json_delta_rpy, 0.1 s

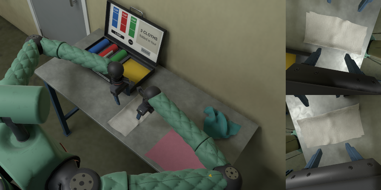R 624 -78 96, 0 23 -97, 100 0 0, 76. L 624 71 96, 0 -23 -97, -100 0 0, 76. Base. Camera -34 -569 1317, 49 37 -79, 64 -77 3

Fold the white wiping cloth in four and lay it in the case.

{"right": {"position": {"x": 0.1, "y": 3.1, "z": -5.9}}, "left": {"position": {"x": -0.6, "y": -3.0, "z": -6.3}}}
